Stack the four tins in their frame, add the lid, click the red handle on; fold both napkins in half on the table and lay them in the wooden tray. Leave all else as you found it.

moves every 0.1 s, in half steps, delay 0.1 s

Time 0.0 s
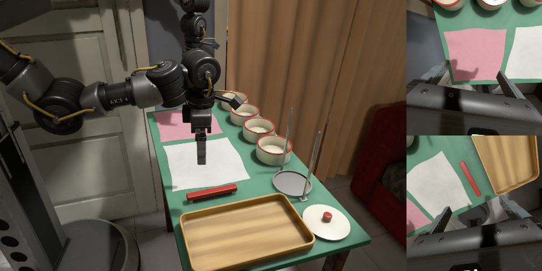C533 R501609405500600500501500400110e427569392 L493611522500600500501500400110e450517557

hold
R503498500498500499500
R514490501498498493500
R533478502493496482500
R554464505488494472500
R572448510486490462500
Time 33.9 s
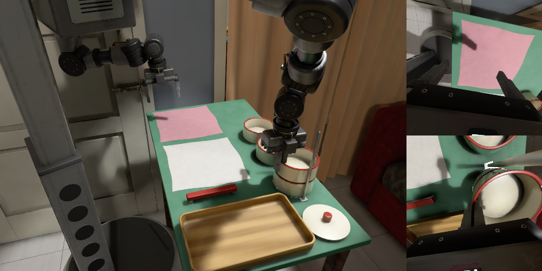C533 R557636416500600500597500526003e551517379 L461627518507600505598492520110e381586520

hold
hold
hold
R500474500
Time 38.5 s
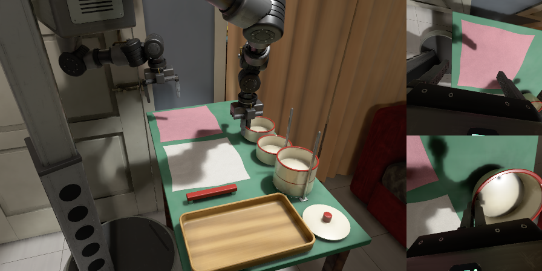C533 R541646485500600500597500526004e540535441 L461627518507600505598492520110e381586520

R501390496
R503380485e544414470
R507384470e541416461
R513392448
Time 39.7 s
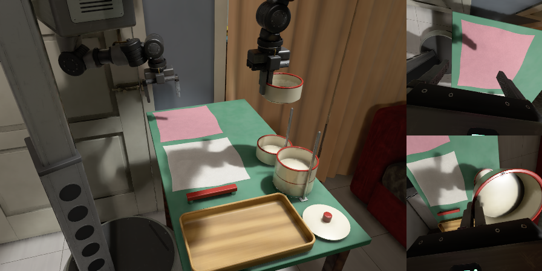C533 R549590451500600500597500526004e558495400 L461627518507600505598492520110e381586520

R525468387
R526490383
R527504388
R522512405
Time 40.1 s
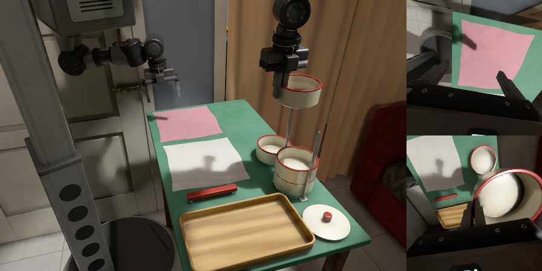C533 R554584429500600500597500526004e554490376 L461627518507600505598492520110e381585520

R516510430
R508504462
hold
hold
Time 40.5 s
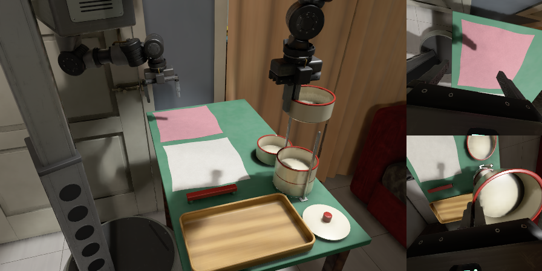C533 R557586416500600500597500526004e548492362 L461627518507600505598492520110e381585520

hold
hold
hold
R498518499
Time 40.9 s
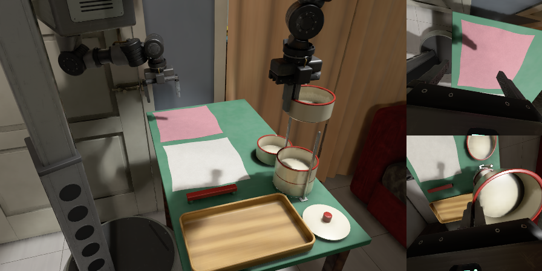C533 R557586416500600500597500526004e548492362 L461627518507600505598492520110e381585520

R497540500
R497556500e506518512
R502562501
R502578501
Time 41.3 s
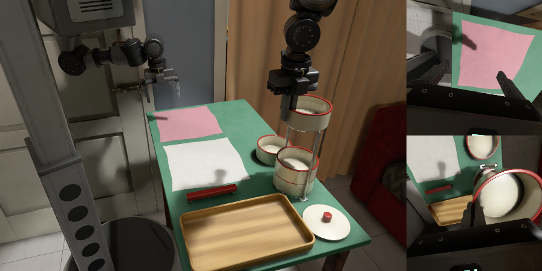C533 R557594416499600500597501526004e549494364 L461627518507600505598492520110e381585520

R500594500
R498602499
R500594500
R498574499e506534526
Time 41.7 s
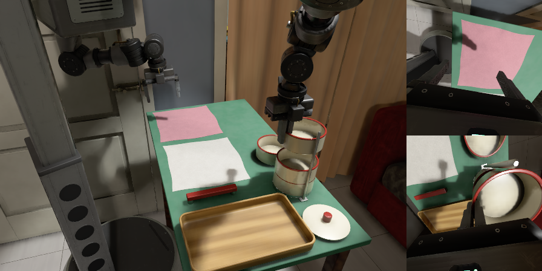C533 R557613416499600500597501526004e550503369 L461627518507600505598492520110e381586520

R500548500e503524517
R500530500e502514511
R498524499501500498516e500514507
R500514500e499510504
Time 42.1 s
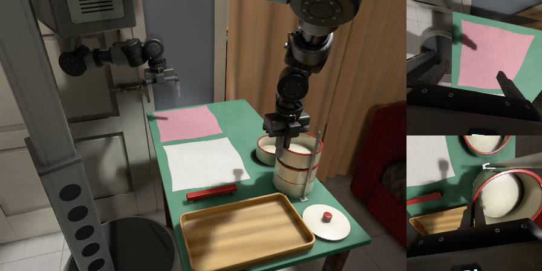C533 R557623416500600500597500526004e551509373 L461627518507600505598492520110e381586520

R499506502
hold
hold
hold
R500474500
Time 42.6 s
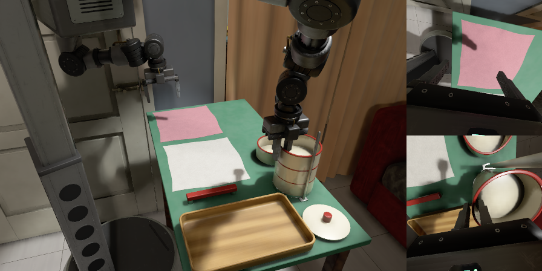C533 R557625416500600500597500526020e551510374 L461627518507600505598492520110e381586520

R499446504500500500515
R493428530
R487434558
R482450589
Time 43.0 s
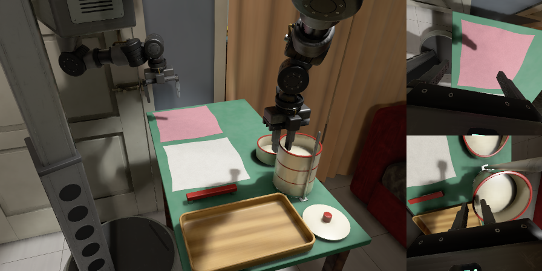C533 R556616418500600501597499526035e551506372 L461627518507600505598492520110e381586520

R480474605e527496592
R478512605e524514607
R480544595
R482574576
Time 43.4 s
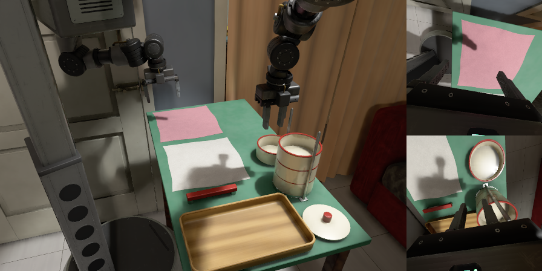C533 R553610437500600500597499526035e556505387 L461627518507600505598492520110e381586520

R487582562500500500500
R490576545
R495560531
R497544518
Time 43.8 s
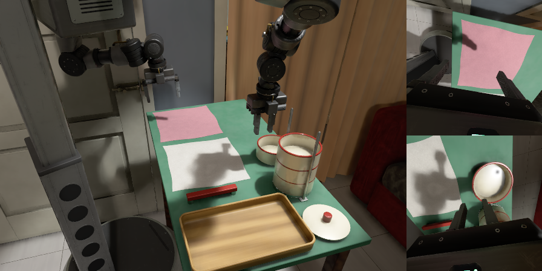C533 R550626450500600500597500526035e555516404 L461627518507600505598492520110e381586520

R497536510
R498522503
hold
hold
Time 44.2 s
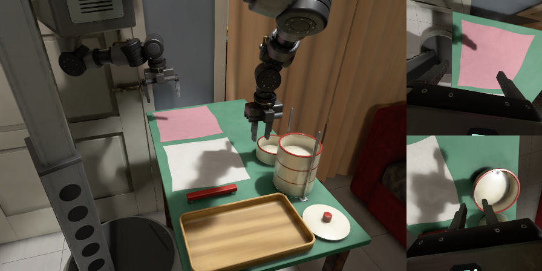C533 R549633453500600500597500526035e553522408 L461627518507600505598492520110e381586520

hold
R500522500
R500542500
R498552499e489530519
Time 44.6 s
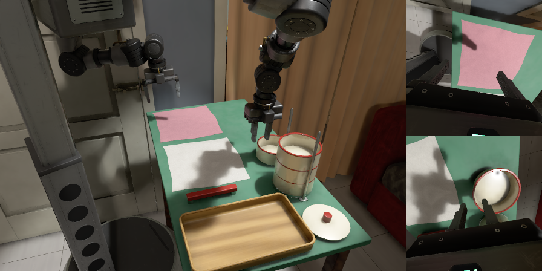C533 R549635453500600500597500526035e553523408 L461627518507600505598492520110e381586520

R500544500
R500538500
R498532499500500500464
R500530500
